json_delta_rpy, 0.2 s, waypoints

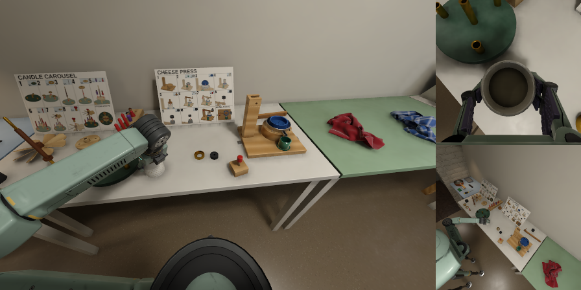R 636 217 55, 35 36 -87, 71 -70 0, 74. Base. Head -6 43. Camera 238 -8 501, 72 -7 -69, -10 -99 0

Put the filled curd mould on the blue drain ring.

{"arm": {"position": {"x": -5.4, "y": -3.5, "z": 22.0}, "grip": 0.54}, "base": {"forward": 0.0, "left": 0.1, "turn_left": 0.0}}
